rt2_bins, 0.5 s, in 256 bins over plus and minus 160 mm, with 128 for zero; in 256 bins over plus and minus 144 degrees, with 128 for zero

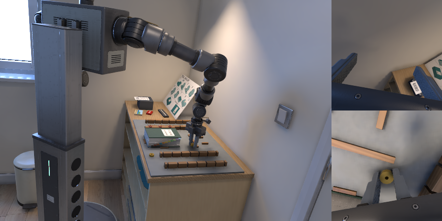R 376 -500 30, 0 0 -100, -34 -94 0, 24. L 585 342 435, 85 20 -49, 24 -97 2, 110. Base. Camera -857 -837 652, 87 37 -33, 43 -89 12

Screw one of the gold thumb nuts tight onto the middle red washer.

0 127 142 170 128 128 140 255 128 128 128 128 128 128 0 128 128 128
